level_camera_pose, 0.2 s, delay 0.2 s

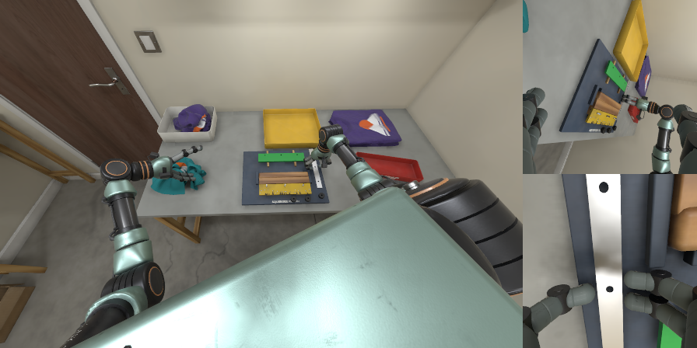R 274 736 503, 0 100 0, -100 0 -3, 26, tips 0 -22 130, 12 21 131, -12 21 131. L -256 545 389, 70 50 51, 41 -86 30, 126, tips 0 75 145, 12 -74 147, -12 -74 147. Base. Camera 1554, 0 85 53, 100 0 0
R568684376500600500400500497026t500500500i500500500m500500500 L436636347570550551541414530126t500500500i500500500m500500500 B500500500

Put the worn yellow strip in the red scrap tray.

R568684376500600500400500497032t500498500i500503500m500504500
